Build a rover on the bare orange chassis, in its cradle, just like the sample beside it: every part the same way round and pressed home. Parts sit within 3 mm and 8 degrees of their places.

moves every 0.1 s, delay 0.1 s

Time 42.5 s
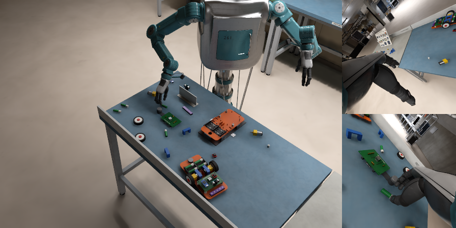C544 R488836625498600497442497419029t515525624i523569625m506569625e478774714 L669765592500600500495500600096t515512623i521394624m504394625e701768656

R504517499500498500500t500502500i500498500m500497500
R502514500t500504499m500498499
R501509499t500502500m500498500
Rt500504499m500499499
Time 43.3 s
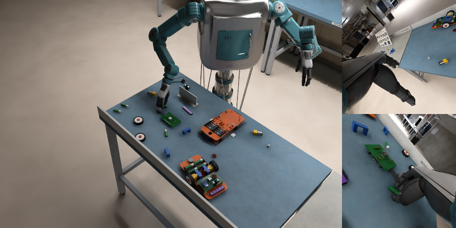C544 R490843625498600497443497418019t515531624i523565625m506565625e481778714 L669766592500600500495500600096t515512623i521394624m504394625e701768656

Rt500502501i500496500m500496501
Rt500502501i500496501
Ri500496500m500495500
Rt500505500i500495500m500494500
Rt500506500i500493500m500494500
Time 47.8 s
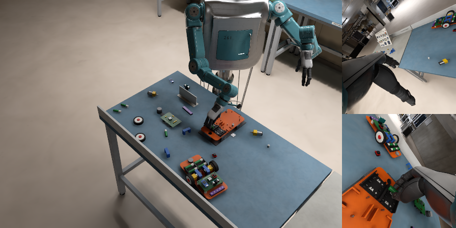C544 R556831571488599509427497432009t515535625i524558626m506558626e541787646 L669766592500600500495500600096t515512623i521394624m504394625e701768656

R498505503491500492500
R498505502494500495500
R499503501
R500502501499500499500
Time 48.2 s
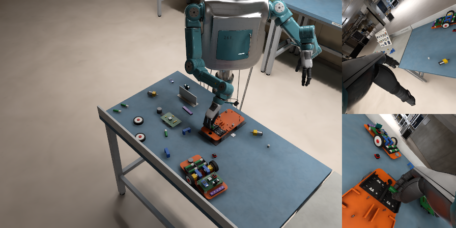C544 R556833571497600498427496432009t514534625i523558625m506558626e536791651 L669765592500600500495500600096t515512623i521394624m504394625e701768656

hold
hold
R500504500t502518494i499492497m500491495
R499506500t503526489i498488495m500487493
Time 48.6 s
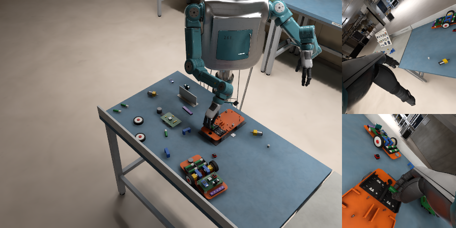C544 R556833571498600497427496432009t514534625i523558625m506558626e536791652 L669766592500600500495500600096t515512623i521394624m504394625e701768656

R499508501t504527489i498487495
R500509501t504528488
R500507500
hold
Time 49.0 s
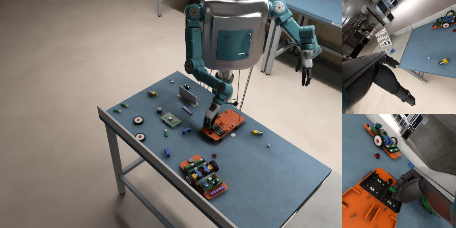C544 R556834571498600497427496432008t515535625i523557625m507557625e536791652 L669765592500600500495500600096t515512623i521394624m504394625e701768656

hold
R500503500
R500501500t502521493i498491497m499491496
R500501500t501507498i499497499m500497499
Rt500499500i500501500m500501500
R500501500t500499500i500501500m500501500
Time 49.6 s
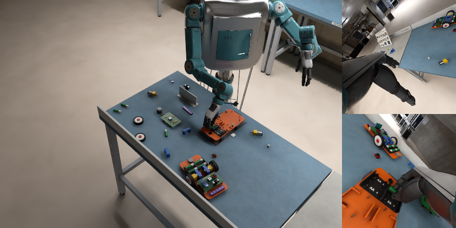C544 R556834571498600497427496432009t515534625i523558625m507558625e536791652 L669766592500600500495500600096t515512623i521394624m504394625e701768656

Rt500498500i500502500m500502500
Rt500498500i500502500m500502500
Rt500496500i500504500m500504500
Ri500504500
Rt500495500
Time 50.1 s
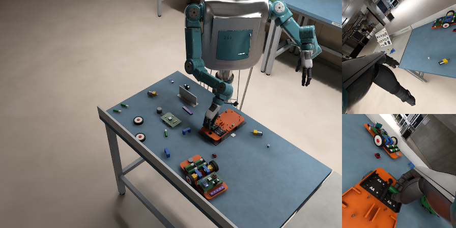C544 R556834571497600497427496432015t515531625i523561625m507562626e536791652 L669765592500600500495500600096t515512623i521394624m504394625e701768656

Ri501500500
R500499500i500499500
R500493500t500497500
R498486501t500497500i500503500m500503500
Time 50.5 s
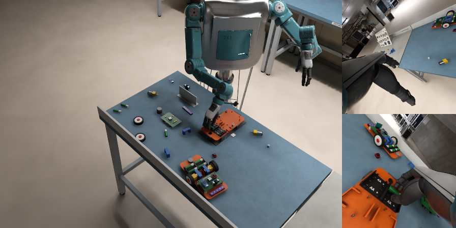C544 R556834571497600498427496432021t515527625i524562625m507563626e536791652 L669766592500600500495500600096t515512623i521394624m504394625e701768656

R488482503500499500500t500496500i500506500m500506500
R476482507t500498500
R463486511501498500500i500504500m499503500
R453492514500497500500
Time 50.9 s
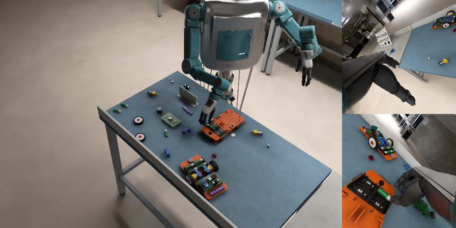C544 R549826573498600497428496431029t515524625i524568625m507568626e531792653 L669766592500600500495500600096t515512623i521394624m504394625e701768656

R449497516500497500500
R448501516500497500500e457502523
R448502515500496500500e456498524
R448503515500496501500
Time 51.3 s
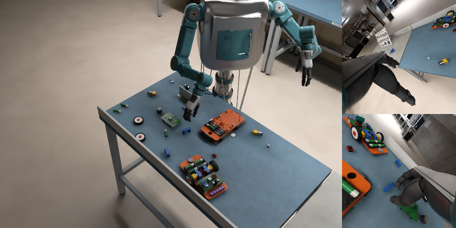C544 R527826580498600497431496427030t515524625i524569625m506569626e515794662 L669766592500600500495500600096t515512623i521394624m504394625e701768656

R448503516501495500500
R448503516501495500500
R447503516500495500500
R447503516500495500500
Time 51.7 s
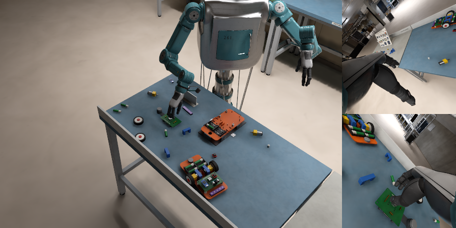C544 R504827587498600498437497423030t515524625i524569625m506569626e498792674 L669765592500600500495500600096t515512623i521394624m504394625e701768656

R447503516500494500500e464480528
R448503516500494500500e466477527
R448503516500494500500e470475525
R448503516500493500500
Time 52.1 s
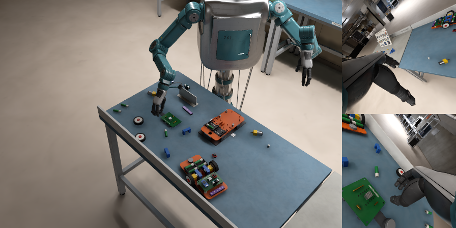C544 R482828594498600497444497417030t515524625i524569625m506569626e483783686 L669765592500600500495500600096t515512623i521394624m504394625e701768656

R448503516500493500500
R448504516500493500500
R447503516500492500500
R447503516500491500500
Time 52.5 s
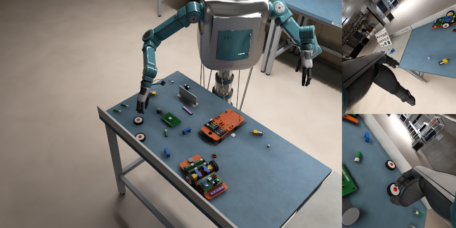C544 R460830601499600497454497411030t515524625i524569625m506569626e472772695 L669766592500600500495500600096t515512623i521394624m504394625e701768656

R448503516500491500500
R448503515500491500500
R449503515500491500500
R450503515500492500500
